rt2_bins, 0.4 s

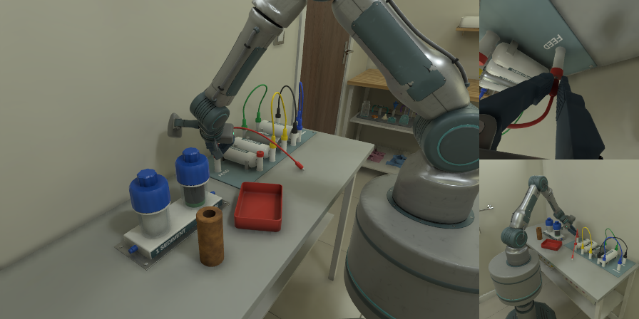R 574 264 93, 59 -33 -74, 55 83 6, 11. Base. Camera -206 664 508, 75 -48 -46, -54 -84 0

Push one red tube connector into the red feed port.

0 128 128 130 127 128 128 178 128 128 128
